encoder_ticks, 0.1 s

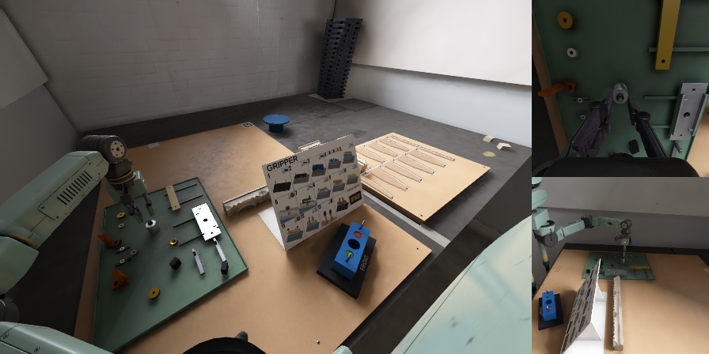R joints -53 96 83 85 84 97 146, 789 96 102, 0 0 -100, 2 -100 0, 24. Torso joints 606. Base. Camera 230 -45 576, 67 -41 -62, -52 -86 0
1449,3145,2992,3017,3005,3155,3706,24,606,0,0,2048

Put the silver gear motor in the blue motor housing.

1450,3140,2997,3017,3010,3149,3706,24,606,0,0,2048
